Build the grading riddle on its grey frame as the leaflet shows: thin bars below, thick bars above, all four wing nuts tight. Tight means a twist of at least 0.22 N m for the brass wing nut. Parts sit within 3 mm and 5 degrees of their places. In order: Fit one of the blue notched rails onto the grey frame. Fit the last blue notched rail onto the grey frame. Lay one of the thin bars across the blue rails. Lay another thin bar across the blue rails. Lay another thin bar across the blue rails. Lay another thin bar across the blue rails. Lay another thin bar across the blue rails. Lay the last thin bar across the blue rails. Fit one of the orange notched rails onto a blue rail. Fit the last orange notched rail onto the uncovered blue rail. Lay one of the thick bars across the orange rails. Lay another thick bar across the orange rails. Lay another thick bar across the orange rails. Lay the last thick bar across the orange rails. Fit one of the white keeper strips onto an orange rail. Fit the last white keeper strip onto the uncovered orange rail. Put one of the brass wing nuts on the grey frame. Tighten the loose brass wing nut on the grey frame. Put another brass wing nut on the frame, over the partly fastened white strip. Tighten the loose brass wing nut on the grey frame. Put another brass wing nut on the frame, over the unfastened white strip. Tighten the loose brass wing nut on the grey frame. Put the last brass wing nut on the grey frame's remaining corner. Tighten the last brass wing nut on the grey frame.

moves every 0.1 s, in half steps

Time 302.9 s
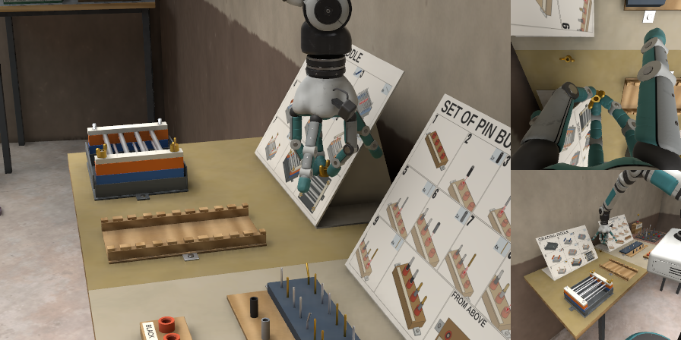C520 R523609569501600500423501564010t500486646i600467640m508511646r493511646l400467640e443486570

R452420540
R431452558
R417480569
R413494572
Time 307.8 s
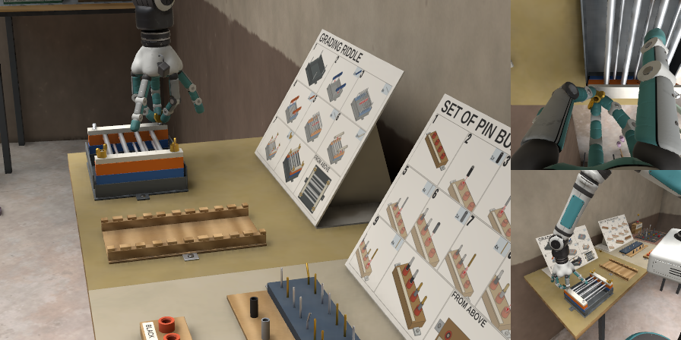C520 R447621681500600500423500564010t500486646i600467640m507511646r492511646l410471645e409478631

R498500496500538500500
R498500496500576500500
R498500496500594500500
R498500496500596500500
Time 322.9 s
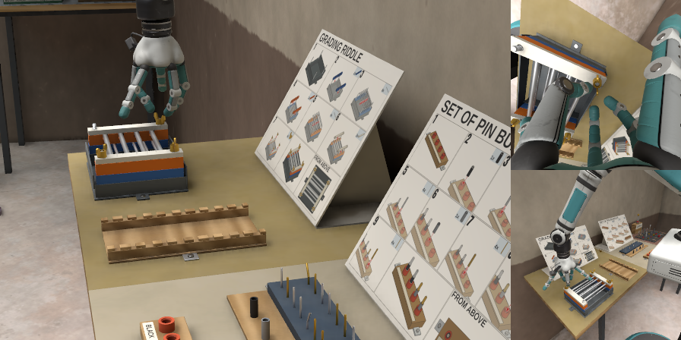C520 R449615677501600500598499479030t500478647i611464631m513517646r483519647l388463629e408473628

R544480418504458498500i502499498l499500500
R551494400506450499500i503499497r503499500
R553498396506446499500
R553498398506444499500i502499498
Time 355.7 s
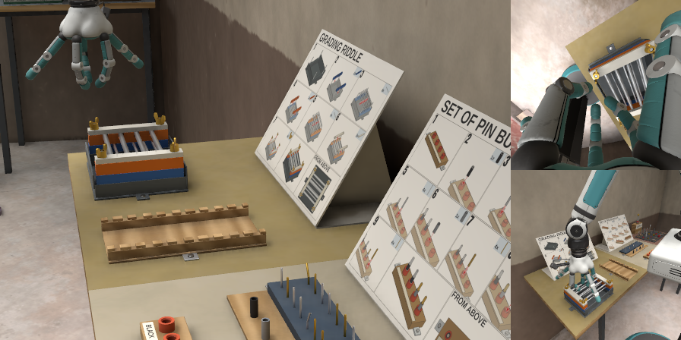C520 R414599672500600500538500408029t500478647i613463629m513518647r487518647l388463630e387454619

R500484498l499500499
hold
hold
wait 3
R498500496l498499498
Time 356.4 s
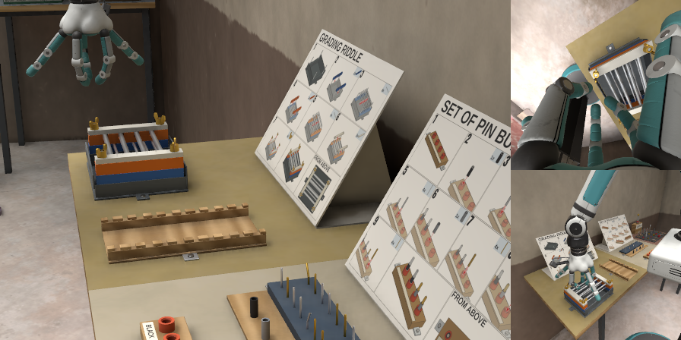C520 R414598673500600500538500408029t500478647i613463629m513518647r487518647l389464631e387454618

hold
hold
Rl499500499
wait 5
Rl498499498
hold
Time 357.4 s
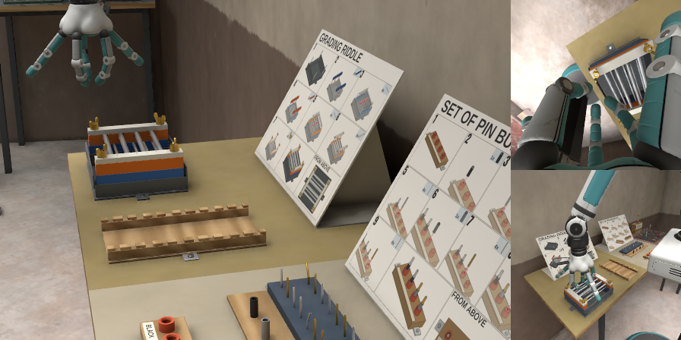C520 R414598672500600500538500408029t500478647i613463629m513518647r487518647l389464631e387454618

hold
Rl499500499
hold
hold
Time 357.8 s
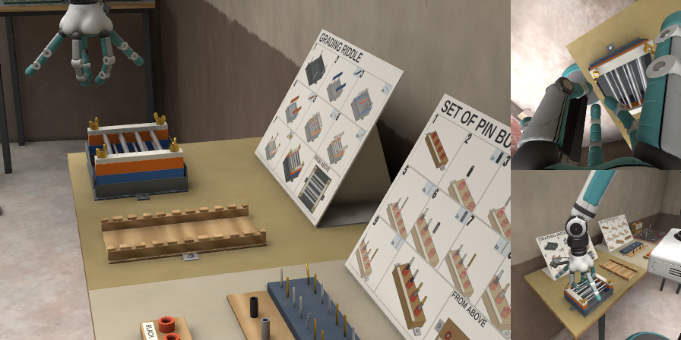C520 R414598672500600500538500408029t500478647i613463629m513518647r487518647l388464630e387454618

hold
hold
hold
hold
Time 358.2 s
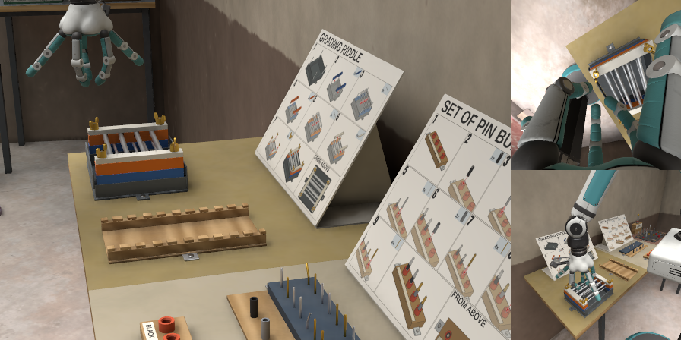C520 R414598672500600500538500408029t500478647i613463629m513518647r487518647l389464631e387454618

done
